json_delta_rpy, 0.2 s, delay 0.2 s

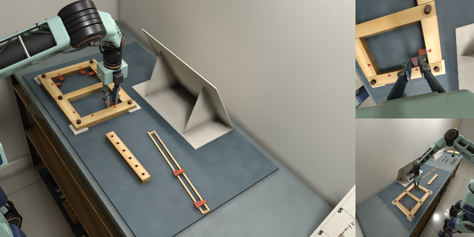R 540 116 40, 0 10 -100, 100 2 0, 20. Base. Camera 11 -841 974, 50 54 -68, 79 -61 10

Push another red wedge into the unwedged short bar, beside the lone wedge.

{"arm": {"position": {"x": -0.3, "y": -0.6, "z": -1.7}, "rotation": {"roll": -4.1, "pitch": 0.1, "yaw": 0.0}, "grip": 0.13}}
